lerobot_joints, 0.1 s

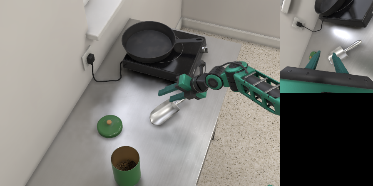R joints -4 10 -45 115 -33 15 57, 845 -302 128, 70 -3 -71, -69 -29 -67, 53. Camera 538 654 1377, 26 -58 -77, -93 -37 -4
{"j1.pos": -4.0, "j2.pos": 9.6, "j3.pos": -45.5, "j4.pos": 114.8, "j5.pos": -33.2, "j6.pos": 14.9, "j7.pos": 56.9, "grip.pos": 41}

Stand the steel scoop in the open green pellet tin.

{"j1.pos": 3.1, "j2.pos": 8.5, "j3.pos": -47.1, "j4.pos": 116.1, "j5.pos": -39.0, "j6.pos": 18.4, "j7.pos": 68.5, "grip.pos": 36}
